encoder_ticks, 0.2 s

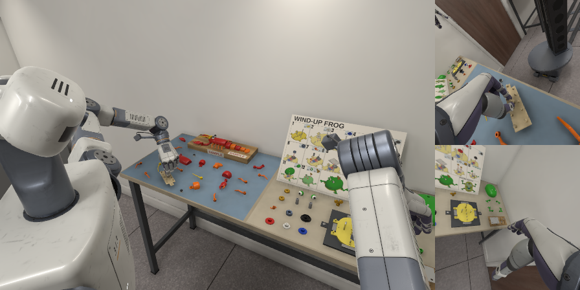R joints 94 31 -67 91 -118 94 -128, 633 -129 289, 0 0 -100, 100 0 0, 96, tips 15 -12 123, 21 106 124, 4 106 125, -13 107 122, -28 104 102. L joints 52 108 -83 87 142 -76 -117, 262 579 40, 0 -1 -100, -19 98 -1, 0, tips 16 -36 124, 17 -56 126, 6 -44 66, -10 -42 58, -22 -41 53. Torso joints 602. Base. Camera 228 -386 685, 24 85 -48, 96 -29 -3
3112,2405,1286,3079,704,3115,596,96,15,-12,123,21,106,124,4,106,125,-13,107,122,-28,104,102,2644,3279,1109,3038,3663,1185,721,0,16,-36,124,17,-56,126,6,-44,66,-10,-42,58,-22,-41,53,602,0,0,2048

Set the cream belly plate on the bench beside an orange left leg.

3112,2405,1286,3078,704,3115,596,96,15,-12,123,21,106,124,4,106,125,-13,107,122,-28,104,102,2649,3267,1088,2990,3718,1230,775,0,16,-41,123,17,-51,124,6,-44,66,-10,-42,58,-21,-41,53,602,0,0,2048
